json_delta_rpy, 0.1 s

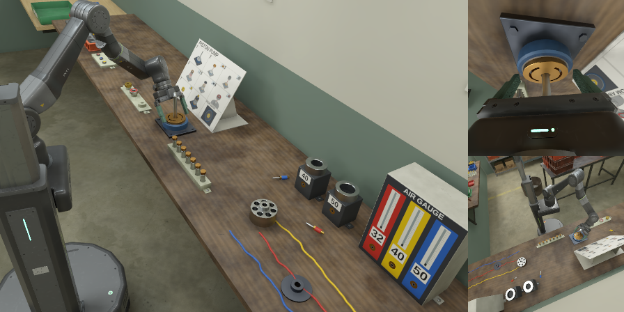R 254 -579 55, -53 -22 -82, 39 -92 0, 110. Base. Camera -1176 -236 911, 74 -33 -58, -35 -93 8

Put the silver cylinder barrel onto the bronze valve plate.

{"arm": {"position": {"x": -0.3, "y": 0.0, "z": 6.9}, "rotation": {"roll": 0.1, "pitch": 0.0, "yaw": 0.0}}}
